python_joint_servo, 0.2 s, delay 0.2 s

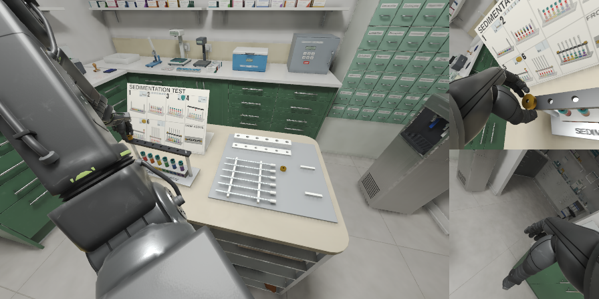R joints 4 124 5 133 83 -64 82, 414 -340 1117, 0 0 -100, 88 -48 1, 81, tips 13 -10 103, 18 89 104, 3 90 105, -11 90 102, -24 88 86. L joints 12 142 -93 103 46 10 107, 104 711 1021, 1 -1 -100, -41 -91 1, 32, tips 13 -17 105, 20 -62 105, 5 -62 105, -8 -34 55, -18 -33 50. Torso joints 723. Base. Head 54 41. Camera 100 69 1402, 45 61 -65, 80 -59 0
right.servo_j([0.076, 2.163, 0.086, 2.327, 1.450, -1.116, 1.432])
right.gripper.move(0.081)
right.move_thumb(0.013, -0.010, 0.103)
right.move_index(0.018, 0.089, 0.104)
right.move_middle(0.003, 0.090, 0.105)
right.move_ring(-0.011, 0.090, 0.102)
right.move_little(-0.024, 0.088, 0.086)
left.servo_j([0.214, 2.484, -1.619, 1.793, 0.806, 0.170, 1.863])
left.gripper.move(0.032)
left.move_thumb(0.013, -0.017, 0.105)
left.move_index(0.020, -0.062, 0.105)
left.move_middle(0.005, -0.062, 0.105)
left.move_ring(-0.008, -0.034, 0.055)
left.move_little(-0.018, -0.033, 0.050)
torso.move(0.723)
base.move(0.000, 0.000, 0.000)
head.move(0.934, 0.713)

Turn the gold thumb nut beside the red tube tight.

right.servo_j([0.077, 2.162, 0.086, 2.326, 1.451, -1.116, 1.431])
left.servo_j([-0.423, 2.545, -1.471, 1.859, 1.237, 0.120, 2.365])
left.move_index(0.020, -0.063, 0.105)
left.move_little(-0.018, -0.033, 0.049)
